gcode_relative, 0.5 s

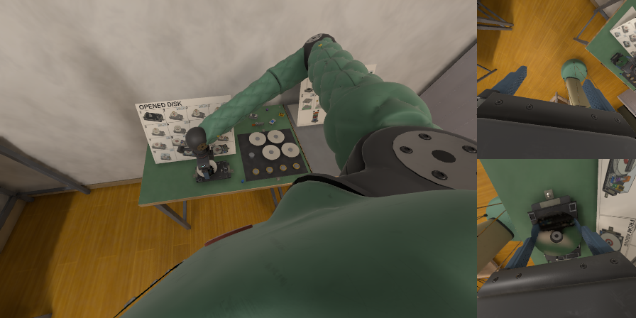R 532 -114 68, 0 0 -100, 93 -38 0, 94. L 549 500 642, 0 0 -100, 0 -100 0, 110. Base. Head -32 58. Camera 121 -32 770, 45 -28 -85, -52 -85 1

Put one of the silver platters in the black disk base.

T1 G91 G1 X-0.4 Y0.3 Z-19.6 A0.4 B-0.2 C0.0 S83.7
